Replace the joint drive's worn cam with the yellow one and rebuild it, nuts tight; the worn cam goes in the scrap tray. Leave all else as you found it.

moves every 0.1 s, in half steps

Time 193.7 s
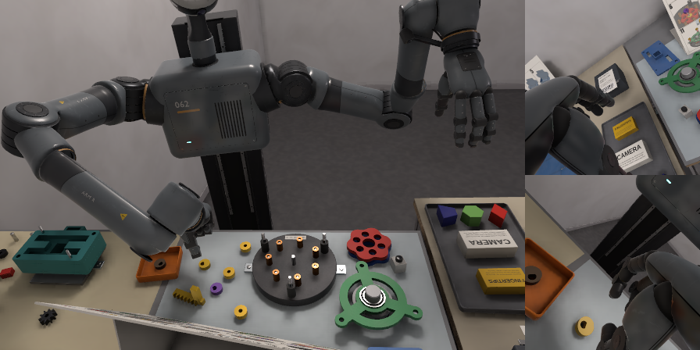C536 R448649392500600500490500599018t517523608i526570609m506544575r487540567e380575402 L583598410500600501495499600096t517513622i529394623m506393625r482393621e577625482

hold
hold
R500520503500494500500
R501540504500488500500
R501548504500488500500
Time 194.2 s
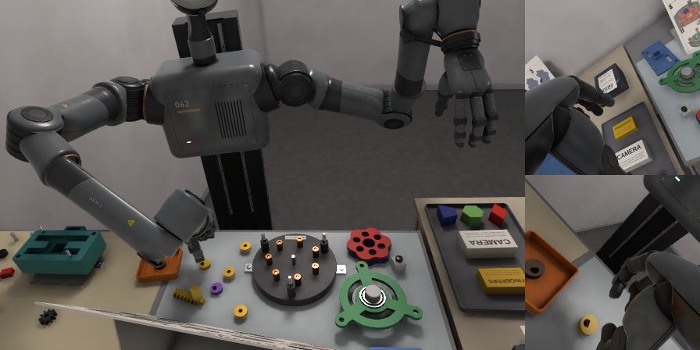C536 R448654393500600501485499599018t517523608i526570609m506544575r487540567e382577402 L583598410500600501495499600096t517513622i529394623m506393625r482393621e577625482

R501548504497488500500
R501550504
R499548501500496500500
R499546499
R499542499e510514496
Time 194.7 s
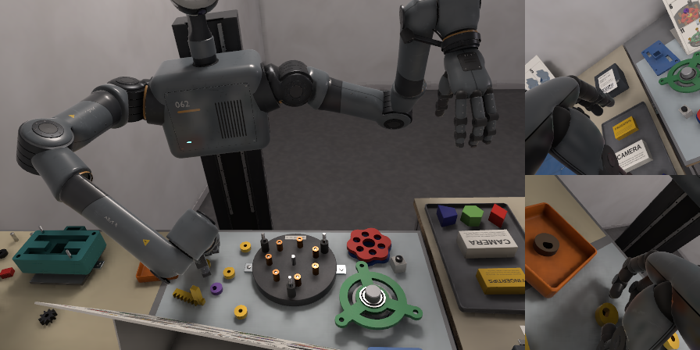C536 R448667394500600500480500598018t517523608i526570609m506544575r487540567e385584400 L584599410500600501494499600096t517513622i529394623m506393625r482393621e577625482

R500524500
hold
hold
R500504500
Rt500503500i500498501
Rt500505500i500496501
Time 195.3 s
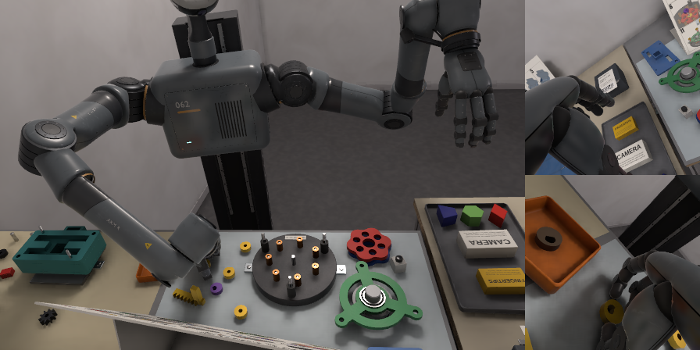C536 R448669394500600500480500598016t518524607i526569608m506544575r487540567e386584399 L584598411500600501494499600096t517513622i529394623m506393625r482393621e577625482

hold
Ri500496501
Rt500499500i500499500
Rt500501499i500497499m500500498r500500499
R500502497t501505498i500495498m500500497r500500497
R499492499i500494498m500500497
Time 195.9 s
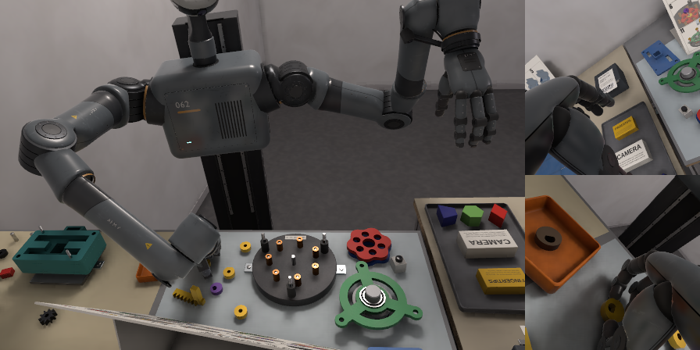C536 R448669394500600500480500598011t518527607i526565608m506544573r487540565e386584399 L584599410500600501494499600096t517513622i529394623m506393625r482393621e577625482

R500482500t501507498i500493498m500500497r500500497
R500476500m500500497r500500497
R500478500m500500497r500500497
R500486500t501507498i500493497m500500497r500500497
Rm500500497r500500497
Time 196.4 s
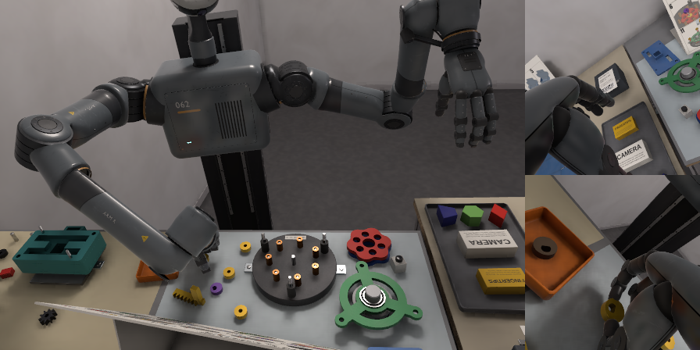C536 R448664394500600500480500598010t517528607i526565608m506544568r487540560e385582400 L584598410500600501494499600096t517513622i529394623m506393625r482393621e577625482

hold
Rm500500497r500501498
R500496503
R500474503500492500500
R500448500500482500500m500501498r500501499
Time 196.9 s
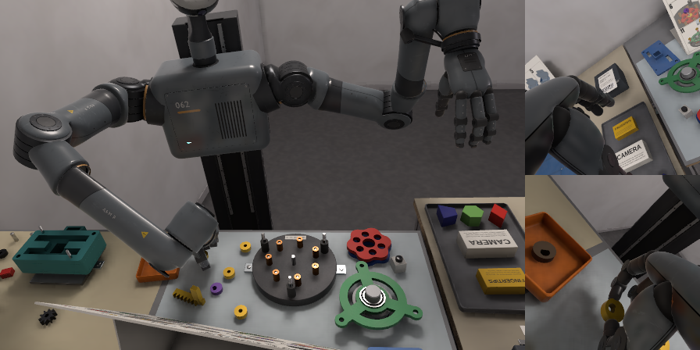C536 R448660394500600500476500597010t517528607i526565608m506544565r487541558e385581400 L583599410500600501494499600096t517513622i529394623m506393625r482393621e577625482

R500428500500472500500
R499416499499462501500
R495420491499440501500
R489436483499420501500
R485462478500408503500e532456508
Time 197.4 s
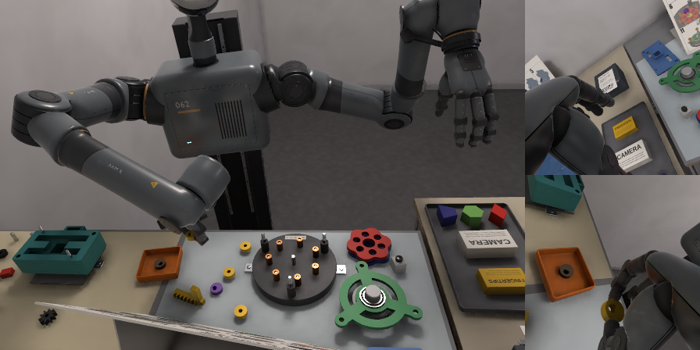C536 R447641391501600499430501571011t517528607i526565608m506545563r487542557e389570402 L584599410500600501494499600096t517513622i529394623m506393625r482393621e577625482

R484480474500402503500e531444515
R481490474500400503500e518448519
R480492472499400501500
R478492471499400501500
R478492471499400501500
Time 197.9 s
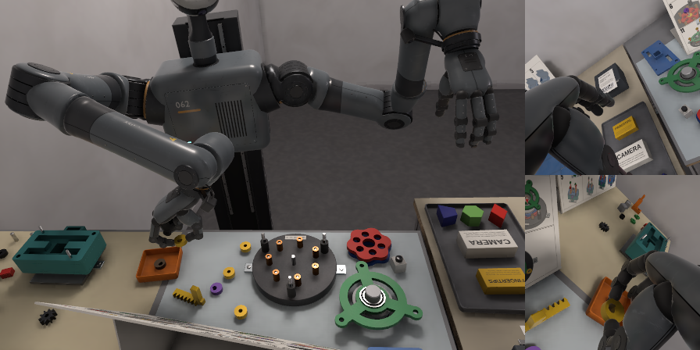C536 R442639383500600501401500487011t517528607i526565608m506545563r487542557e390558407 L584599410499600501494499600096t517513622i529394623m506393625r482393621e577625482

R480492472499400501500
R481492474497404500500e442474532
R485494478497420500500e442486529
R489496485499442501500e448500521
R495498491499468501500e468506510
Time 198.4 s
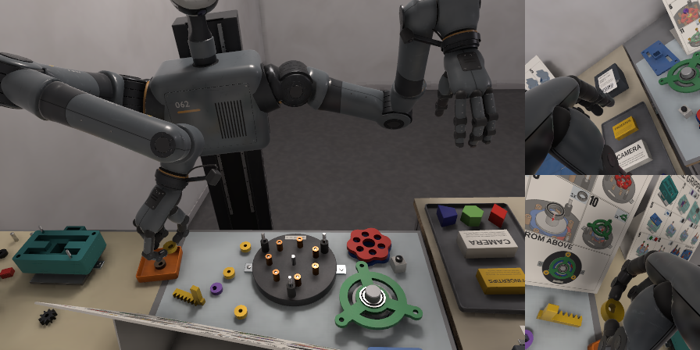C536 R438637378500600500434500425011t517528607i526565608m506545563r487542557e376554413 L583598411500600501495499600096t517513622i529394623m506393625r482393621e577625482

Re487502504
hold
R500500500
B500500501
B500500508
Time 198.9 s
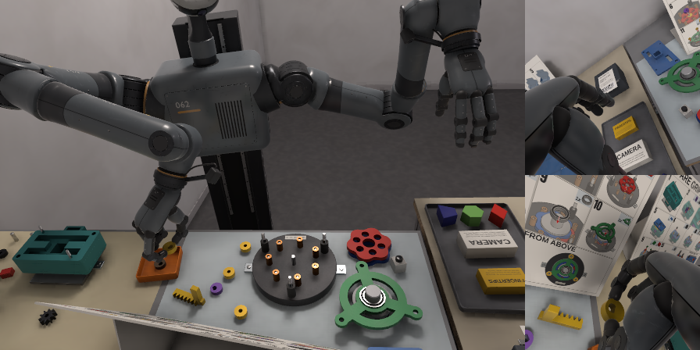C536 R438637377500600500435500424011t517528607i526565608m506545563r487542557e374555414 L584598411500600501494499600096t517513622i529394623m506393625r482393621e577625482

B500500521
L501500501 B500500537
R504500502 B500500550
L504502504 B500500560
B500500568
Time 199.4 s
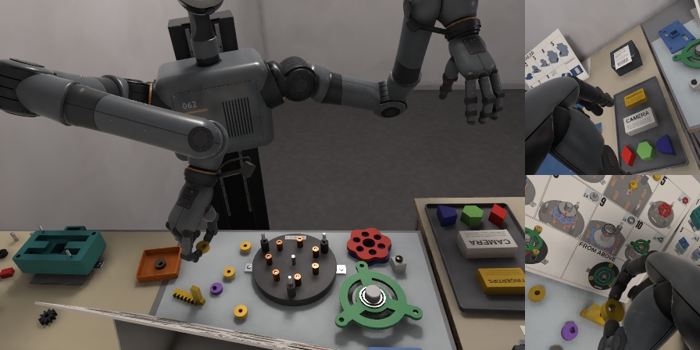C536 R458637376500600500449500414011t517528607i526565608m506545563r487542557e387555403 L596599434499600501478499598096t517513622i529394623m506393625r482393621e578625500

L500498503 B500500573
R501498501500498500500 B500500575
R501498501 B500500573
B500500568
B500500560
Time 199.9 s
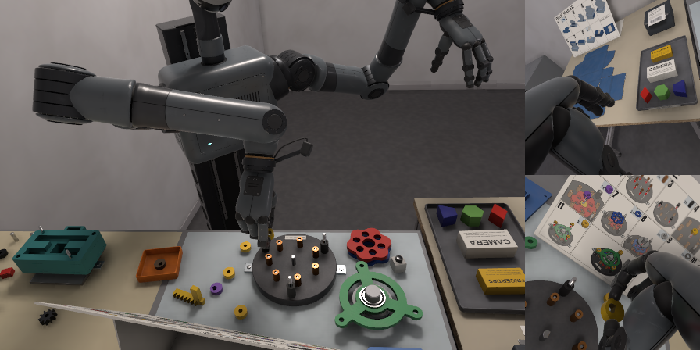C536 R490637382500600500474500403011t517528607i526565608m506545563r487542557e414555389 L608599474499600500453499588096t517513622i529394623m506393625r482393621e572625533

B500500550
B500500537
L499500496 B500500523
R496500498
L499500496
